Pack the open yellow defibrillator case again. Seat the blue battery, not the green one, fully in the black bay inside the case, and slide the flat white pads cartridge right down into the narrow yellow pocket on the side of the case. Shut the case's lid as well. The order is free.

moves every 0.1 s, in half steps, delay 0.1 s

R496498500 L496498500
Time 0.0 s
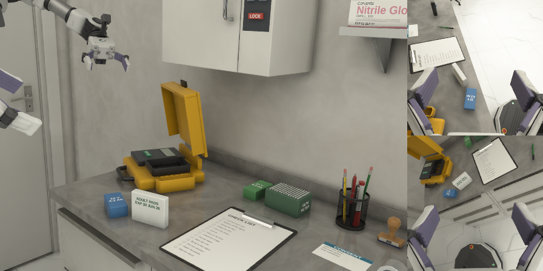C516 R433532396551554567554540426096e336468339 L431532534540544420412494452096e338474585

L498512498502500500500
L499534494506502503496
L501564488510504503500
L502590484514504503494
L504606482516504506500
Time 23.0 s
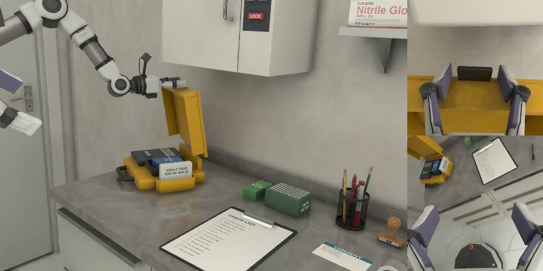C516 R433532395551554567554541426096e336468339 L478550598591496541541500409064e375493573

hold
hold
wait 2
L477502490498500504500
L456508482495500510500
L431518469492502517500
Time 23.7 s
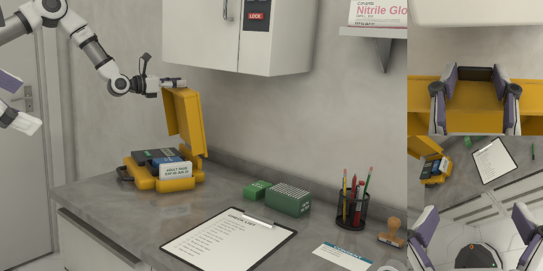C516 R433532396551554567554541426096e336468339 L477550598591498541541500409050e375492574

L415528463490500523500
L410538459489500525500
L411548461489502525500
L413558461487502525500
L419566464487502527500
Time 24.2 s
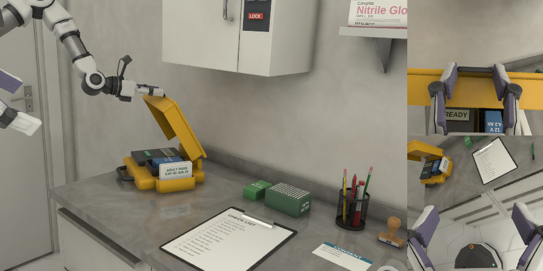C516 R433532395551554567554541426096e336468339 L456559589590518541541501409050e362486581

L427574467487502527500
L431584469487502529500
L438592472487502529507
L448594477487502527500
L460594482487502525500
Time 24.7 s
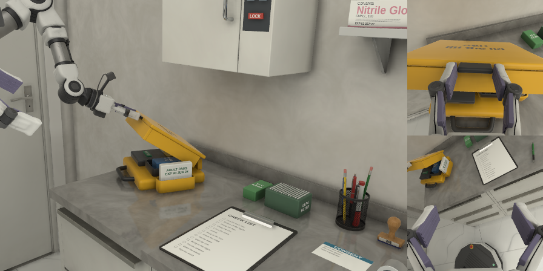C516 R433532395551554567554541426096e336468340 L438579581583542537541501409050e359490587

L469588487488502523500
L479576492490502519500
L486562495492500517500
L492546497495498514500
L494534497497498510500
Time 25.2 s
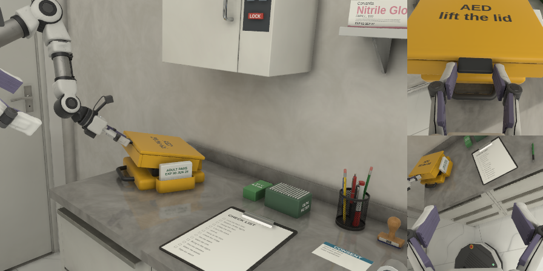C516 R433532395551554567554540426096e336468340 L430600577574560532540500408050e367497586

L496522500497500506500
L498516500500500504500
L498510500500498504500
L498508500
L498508500500500502500
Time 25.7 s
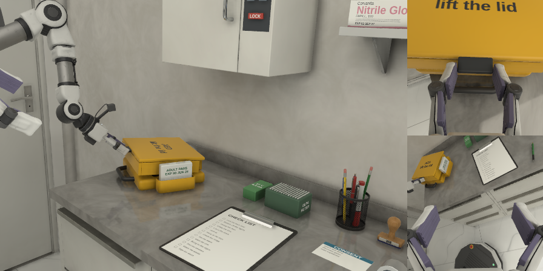C516 R433532395551554567554540426096e336468339 L430607577570564531540500408050e371500584

L498508500500500502500
L498508500500500504500
L498508500
L500506500498500502500
L500506500
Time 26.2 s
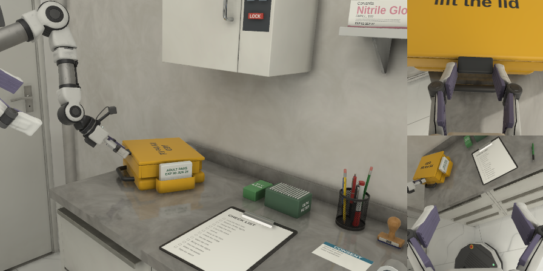C516 R433532395551554567554541426096e336468339 L430610577568566531541500409050e372501583

L498508500
L498508500
L500504500500500502500
hold
hold
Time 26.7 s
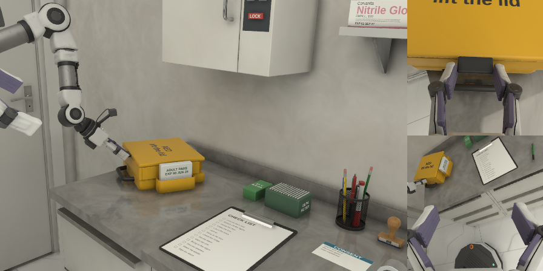C516 R433532395551554567554541426096e336468339 L430611577568567530540500409050e373502582

hold
L498500500500500500518
L498498500
L498496500
L496492500500500500513
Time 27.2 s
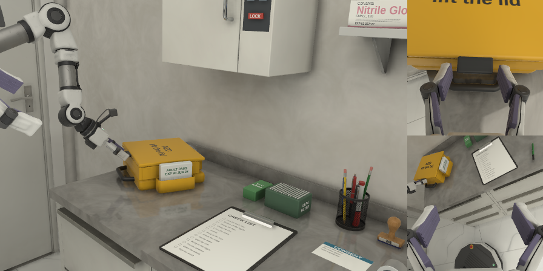C516 R433532395551554567554541426096e336468340 L430611577568567530540500409068e373502582

L484480494
L473462489500500500510
L467436487
L465414487500500500508
L467406487
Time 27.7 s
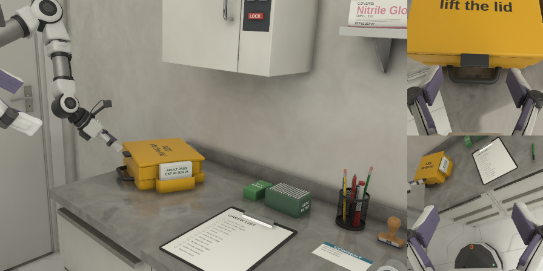C516 R433532396551554567554541426096e336468339 L425601575568567530540500408089e366497586

L473410489500500500503
L483428492
L488452495
L494474497
hold
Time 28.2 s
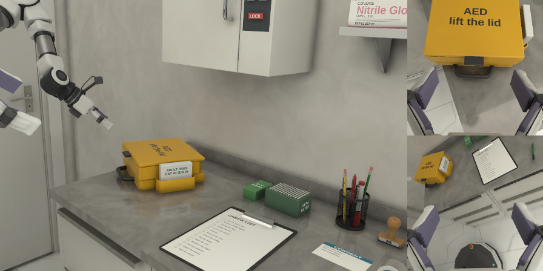C516 R433532395551554567554541426096e337468340 L419583572568567530540500408096e347488593

hold
hold
hold
hold
L496498500
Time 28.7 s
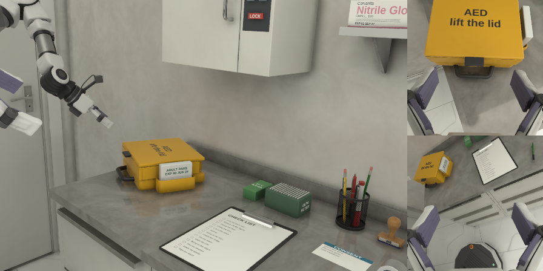C516 R433532396551554567554541426096e336468340 L419583573568567530540500408096e346487593

hold
hold
hold
hold
hold
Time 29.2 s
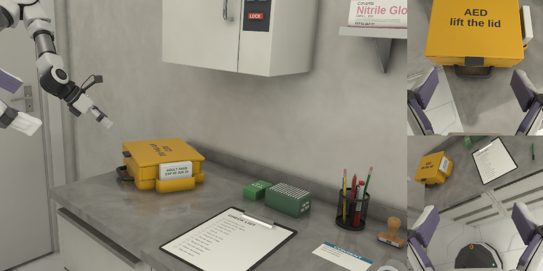C516 R433532395551554567554541426096e336468340 L419583572568567530540500408096e346487593

done
